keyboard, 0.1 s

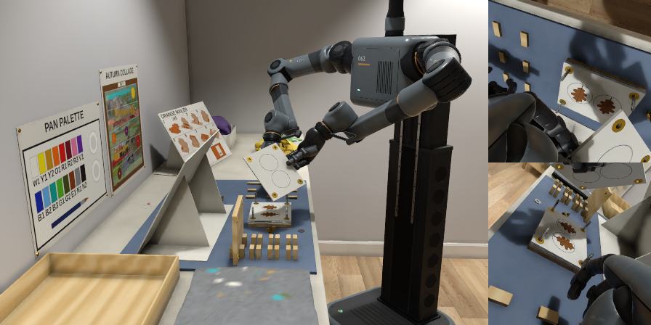R 87 486 1595, -1 100 0, -35 0 -93, 26, tips 18 17 108, 27 76 109, 6 44 75, -13 40 67. L 131 371 1376, -79 26 -55, 20 -75 -64, 0, tips 17 -39 123, 24 -54 125, 6 -53 124, -13 -51 120. Base. Camera 557, -1 26 97, 100 2 0

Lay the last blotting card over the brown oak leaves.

L> d1 f5 w2 k4 e4
